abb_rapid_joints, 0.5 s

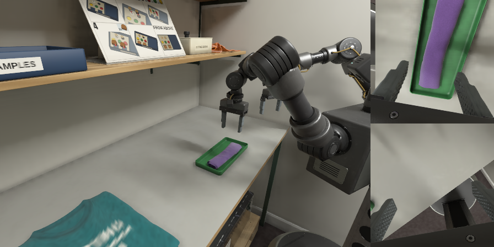R joints 146 -15 -122 83 -43 58 -161, 449 87 156, 0 0 -100, 0 -100 0, 110. L joints -2 138 17 125 -67 45 79, 348 424 158, 0 0 -100, 90 44 0, 68. Torso joints 555. Camera -308 971 527, 83 -40 -39, -43 -90 1
T_ROB_R: MoveAbsJ [146.1,-15.3,-122.1,83.3,-42.6,58.4,-161.4], vmax, fine, tool0;
T_ROB_R: g_MoveTo 110.0;
T_ROB_L: MoveAbsJ [-1.6,137.8,17.1,124.9,-66.8,44.9,79.0], vmax, fine, tool0;
T_ROB_L: g_MoveTo 67.6;
Set_torso [554.8];

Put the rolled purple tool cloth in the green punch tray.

Stop;
